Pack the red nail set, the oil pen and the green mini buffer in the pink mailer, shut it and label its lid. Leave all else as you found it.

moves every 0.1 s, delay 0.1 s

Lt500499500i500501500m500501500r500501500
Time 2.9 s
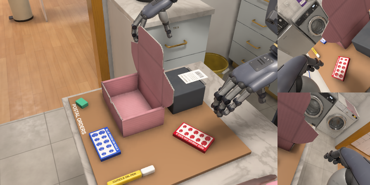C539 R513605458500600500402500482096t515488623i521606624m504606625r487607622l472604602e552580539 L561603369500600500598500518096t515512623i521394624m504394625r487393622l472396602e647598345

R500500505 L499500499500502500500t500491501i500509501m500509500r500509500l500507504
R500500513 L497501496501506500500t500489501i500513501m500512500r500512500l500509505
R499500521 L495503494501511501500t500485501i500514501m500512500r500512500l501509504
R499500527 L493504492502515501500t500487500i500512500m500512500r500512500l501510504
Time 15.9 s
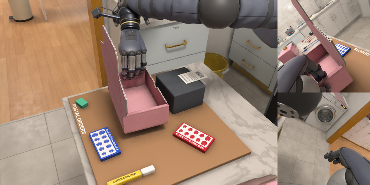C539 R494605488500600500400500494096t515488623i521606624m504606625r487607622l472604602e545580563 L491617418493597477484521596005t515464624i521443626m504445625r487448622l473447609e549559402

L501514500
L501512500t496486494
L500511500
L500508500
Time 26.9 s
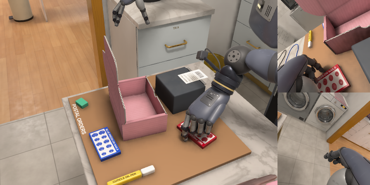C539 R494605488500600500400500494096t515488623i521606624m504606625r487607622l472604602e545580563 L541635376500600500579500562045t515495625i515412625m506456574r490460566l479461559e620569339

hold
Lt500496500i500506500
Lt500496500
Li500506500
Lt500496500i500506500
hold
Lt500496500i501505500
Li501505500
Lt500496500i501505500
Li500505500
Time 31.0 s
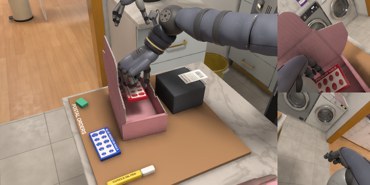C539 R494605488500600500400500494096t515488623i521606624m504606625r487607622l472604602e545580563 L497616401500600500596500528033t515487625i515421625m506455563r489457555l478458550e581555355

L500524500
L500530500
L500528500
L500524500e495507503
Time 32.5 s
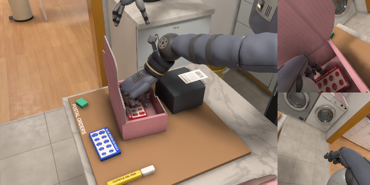C539 R494605488500600500400500494096t515488623i521606624m504606625r487607622l472604602e545580563 L497634401500600500596500528036t515488625i514420626m506455563r489457555l478458550e579562356

L500477501t500504500i500496500
L500465501t500504500i500495500m500501505r500502504l500501504
L501459500t500502500m500502507l500501503e506481499
L501465500m500502508r500502507l501502506e504485500
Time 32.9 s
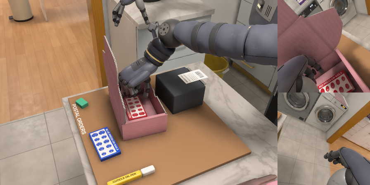C539 R494605488500600500400500494096t515488623i521606624m504606625r487607622l472604602e545580563 L497622401499600500596500528042t515492625i514415626m506456565r490458558l478459552e580559355

L500476500m500500506l501501502e503490500
L500488499m500499504r500500502l500500502e501494501
Lr500500502l500500502e499499501
Lr500500502
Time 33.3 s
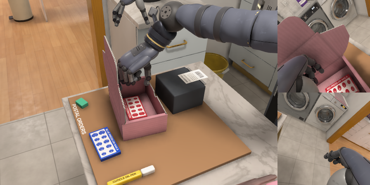C539 R494605488500600500400500494096t515488623i521606624m504606625r487607622l472604602e545580563 L497613401500600500596500528042t515493625i515414625m506457573r490459562l478460556e582554355

Lm500500501
L500498500t500497500i500504500r500501502l501501502
L503489496500503500500t500489500i500511500
L507478491500508500500i500512500
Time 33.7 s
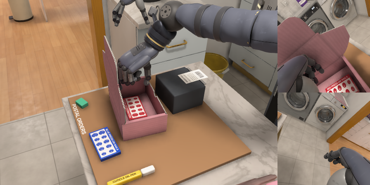C539 R494605488500600500400500494096t515488623i521606624m504606625r487607622l472604602e545580563 L497613401500600500596500528040t515491625i515416625m506457574r490460565l478461559e582554355

L511466487500513500500t500490500i500512500
L513457484501516500500t500491500i500506500
L514452482501517499500t501500500i500502500
L515451482501517499500t501497499i501507499m500500499l500499500
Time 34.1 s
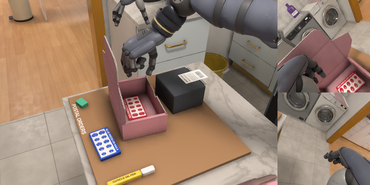C539 R494605488500600500400500494096t515488623i521606624m504606625r487607622l472604602e545580563 L502596395500600501600500508021t515479625i515428626m506457574r490460566l479461559e591552350

L514451482500518500500t500498500i500503500m500500501e519493493
L513453480500519500500t500495499i501505499m500499500
L510459476500519500500t500489498i501510498m500500498r500499498l501500498
L505470471499518501500t500498500i500502500m500499500r500499500l501500500
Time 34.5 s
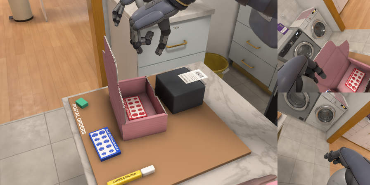C539 R494605488500600500400500494096t515488623i521606624m504606625r487607622l472604602e545580563 L508573385500600502597500476014t515474624i516435625m506456573r490460565l478461559e601550346

L495490466497517503500t500495499i500505499m500500499r500500499l501500499
L486510462496515505500t500504501i499493501m500500502r500500501l500500501
L480525463496511505500t500503501r500500501l500500501
L478534466495507505500
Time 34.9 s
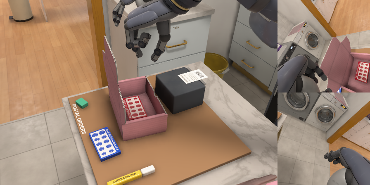C539 R494605488500600500400500494096t515488623i521606624m504606625r487607622l472604602e545580563 L505573371495600498590504457012t515472624i516435625m506456574r490460565l479461559e601552346

L477538469495505506500e496509500
L477538470496505506500
L478537470496505506500
L478539470495506506500
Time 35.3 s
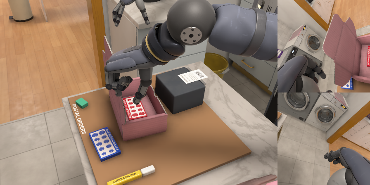C539 R494605488500600500400500494096t515488623i521606624m504606625r487607622l472604602e545580563 L494590356487599493586508449016t515475625i515431625m506456575r490460566l479461559e598557346

L482541472495509505500
L489542475496513504500
L498539481496516502500
L505534487496518500500
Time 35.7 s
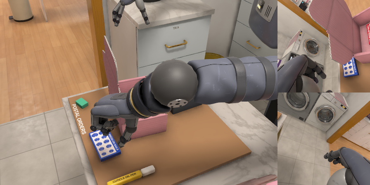C539 R494605488500600500400500494096t515488623i521606624m504606625r487607622l472604602e545580563 L488608344479597490576509435016t515475625i515431625m506456575r490460566l479461559e592565348

L510529493496519499500
L513526496497518498500e491507504
L514522499497517497500
L514519500498516497500
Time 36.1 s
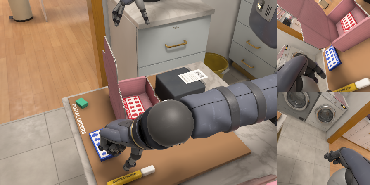C539 R494605488500600500400500494096t515488623i521606624m504606625r487607622l472604602e545580563 L492621341479597491555504417016t515475625i515431625m506456575r490460566l479461559e587570350

L512514501498512497500
L508509500499508498500
L505504500499504499500
hold
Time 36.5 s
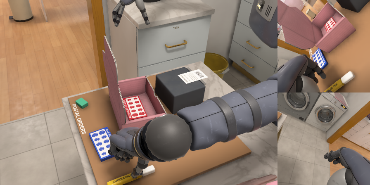C539 R494605488500600500400500494096t515488623i521606624m504606625r487607622l472604602e545580563 L497627341480598492541501409016t515475625i515431625m506456575r490460566l479461559e585572352

L500500500500500499500
hold
hold
L500510500500501500500
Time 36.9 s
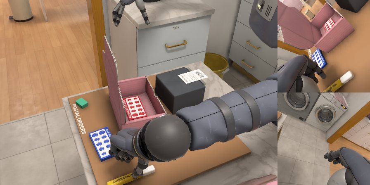C539 R494605488500600500400500494096t515488623i521606624m504606625r487607622l472604602e545580563 L497627341481598492540500409016t515475625i515431625m506456575r490460566l479461559e584573352

L500519500
L499520499
L499515499
L499508500
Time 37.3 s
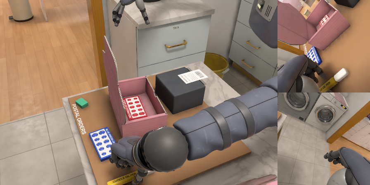C539 R494605488500600500400500494096t515488623i521606624m504606625r487607622l472604602e545580563 L497634341481598492540500408016t515475625i515431625m506456575r490460566l479461559e583576353

hold
hold
hold
Lt500494500i500503500
Lt500493500i500504500
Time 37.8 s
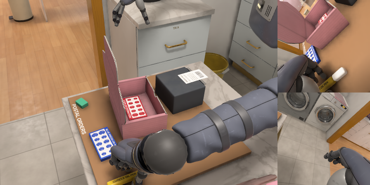C539 R494605488500600500400500494096t515488623i521606624m504606625r487607622l472604602e545580563 L497635341481598492540500408016t515475625i515431625m506456575r490460566l479461559e582577354

Li500504500
Lt500494499i500504500
Lt500494499i500504500
Lt500495500i500504500
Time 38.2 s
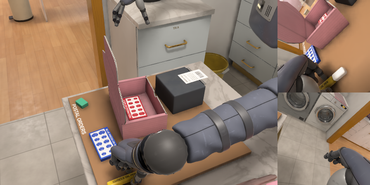C539 R494605488500600500400500494096t515488623i521606624m504606625r487607622l472604602e545580563 L497635341481598492540500408007t515468624i515436625m506456575r490460566l479461559e582577354

Li500505500
Lt500501500i500501500
Lt501495498i501506498m500500499r500500499
Lt501488496i502512496m500500497r500500497l500500497
L500498500t502483494i503516494l501500497
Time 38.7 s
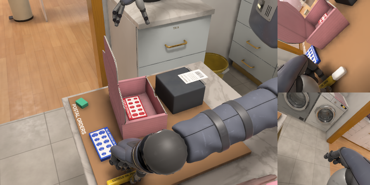C539 R494605488500600500400500494096t515488623i521606624m504606625r487607622l472604602e545580563 L497635341481598492540500408003t515465624i516439625m506456574r490460565l479461559e582577354

L502489502499498500500m500500497r500500497
L505479504498495500500m500500497r500500497l501499498
L512477508496491500500m500500497l501500498
Re500501500 L517480513494486501500m500500497r500500497l500500498e542482478
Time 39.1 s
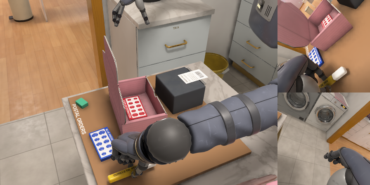C539 R494605488500600500400500494096t515488623i521606624m504606625r487607622l472604602e545580563 L498629342482598488545498411001t515464624i516440625m506456570r490460562l479460556e586574351

L519483515494483501500m500500497r500500497l500500498
L519485517494483501500
L518486518494483500500m500500497r500499497l500499498
L518487518494482500500
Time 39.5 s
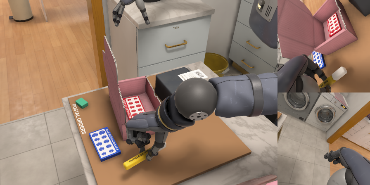C539 R494605488500600500400500494096t515488623i521606624m504606625r487607622l472604602e545580563 L507621349486595473568489428001t515464624i516440625m507456567r490460558l479460553e607567342

L517486519494482500500m500500497l500499498
L514485522496482501500
L508484530499482502500m500499498r500499499l500499499
L501484537502483502500
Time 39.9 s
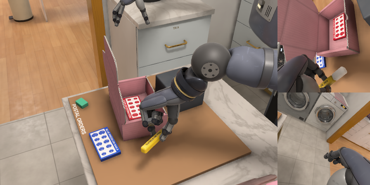C539 R494605488500600500400500494096t515488623i521606624m504606625r487607622l472604602e545580563 L513615357492593464584486447001t515464624i516440625m507456564r490459557l478459551e612566341

L490488543507486502500
L480492546510490503500r499498499
L477497548510494503500e471491510
L478503548509496503500
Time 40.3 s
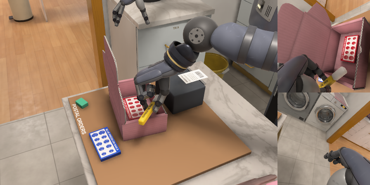C539 R494605488500600500400500494096t515488623i521606624m504606625r487607622l472604602e545580563 L507611377494596473592495462002t515464624i516440625m507455563r490457556l478458551e605564343

L480506546506497502500
L483510543503497501500
L487509533
L492506522501499500500
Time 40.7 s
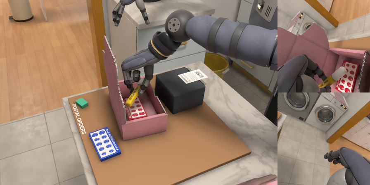C539 R494605488500600500400500494096t515488623i521606624m504606625r487607622l472604602e545580563 L499614397493598480594500466002t515464624i516440625m507455563r489457556l478458551e590562349

L496503510
hold
L501500500
hold
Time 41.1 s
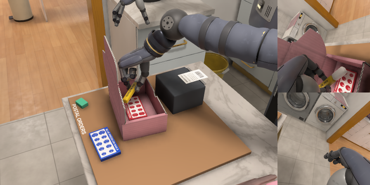C539 R494605488500600500400500494096t515488623i521606624m504606625r487607622l472604602e545580563 L497615401493598480594500467002t515464624i516440625m507455563r489457556l478458551e585563351

L500502500
L500510500
L500520500
L500528500e499507500
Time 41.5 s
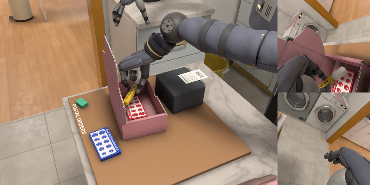C539 R494605488500600500400500494096t515488623i521606624m504606625r487607622l472604602e545580563 L497619401493598480594500467002t515464624i516440625m507455563r489457556l478458551e585563351

L500530500e496508502
L500525501e499508500
L500517501e498505501
L500508500t503484495
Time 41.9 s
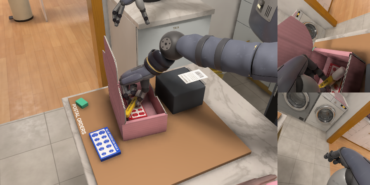C539 R494605488500600500400500494096t515488623i521606624m504606625r487607622l472604602e545580563 L497631401494598480594500467002t515464624i516440625m507455563r489457556l478458551e584567352

L500501500
hold
hold
Lt501488496i501512496
L500499500t500496499i500504499
